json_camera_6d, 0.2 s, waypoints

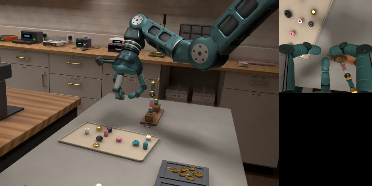R -50 17 950, -11 94 32, 43 -25 87, 22, tips 0 -19 137, 16 9 136, -17 10 136. Camera 1265, 6 -96 -27
{"arm": {"position": [-0.050, 0.017, 0.950], "rotation": [-0.898, -0.230, 0.375, 0.427, -0.252, 0.868], "gripper": 0.022, "thumb": [0.000, -0.019, 0.137], "index": [0.016, 0.009, 0.136], "middle": [-0.017, 0.010, 0.136]}}

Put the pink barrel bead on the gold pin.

{"arm": {"position": [-0.068, 0.044, 0.931], "rotation": [-0.956, -0.171, 0.240, 0.279, -0.263, 0.923], "gripper": 0.021, "thumb": [0.000, -0.019, 0.137], "index": [0.015, 0.009, 0.135], "middle": [-0.016, 0.009, 0.136]}}
